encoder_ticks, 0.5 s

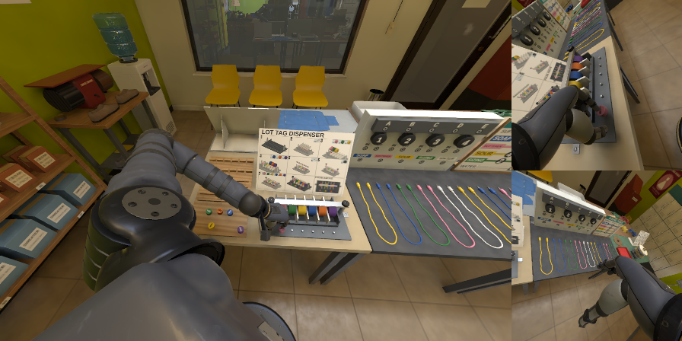R joints 110 55 -73 103 -99 95 -133, 532 -255 505, 0 0 -100, 100 0 0, 96, tips 15 -12 123, 21 106 124, 4 106 125, -13 107 122, -28 104 102. L joints 55 70 -101 126 14 -40 63, 383 223 44, 0 0 -100, -89 46 0, 19, tips 15 -23 124, 16 -70 126, 7 -44 74, -10 -40 66, -22 -39 59. Torso joints 768. Base. Head 46 45. Camera 106 58 682, 49 50 -71, 72 -70 0
3299,2668,1218,3223,924,3131,535,96,15,-12,123,21,106,124,4,106,125,-13,107,122,-28,104,102,2671,2841,894,3478,2205,1596,2768,19,15,-23,124,16,-70,126,7,-44,74,-10,-40,66,-22,-39,59,768,0,0,2048,2571,2565

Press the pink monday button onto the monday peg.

3298,2666,1217,3221,922,3130,534,96,15,-12,123,21,106,124,4,106,125,-13,107,122,-28,104,102,2652,2828,897,3454,2184,1609,2780,19,15,-23,124,15,-71,125,7,-44,74,-10,-40,66,-21,-39,58,768,0,0,2048,2569,2565
